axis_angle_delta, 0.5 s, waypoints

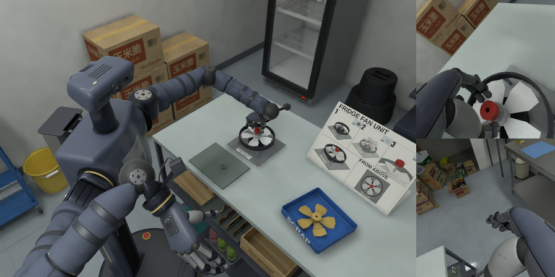R 470 -303 1320, 67 35 -66, 33 -93 -16, 96, tips 15 -12 123, 21 106 124, 4 106 125, -13 107 122, -28 104 102. L 479 520 907, 0 1 -100, 62 -79 0, 39, tips 15 -20 124, 23 -74 125, 7 -74 126, -10 -40 66, -22 -39 59. Base. Camera 551 -647 1961, -19 70 -69, 97 23 -4

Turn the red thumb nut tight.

right position: 0.0 0.0 0.0
left position: 0.1 0.1 0.0; rotation: -0.20 0.18 -0.96 1.5; gripper: 2.4; thumb: 0.0 -0.7 0.1; index: 0.0 0.9 0.0; middle: 0.0 1.0 0.0; ring: 0.0 0.1 0.1; little: 0.0 0.0 0.0
base: 0.0 0.0 0.0
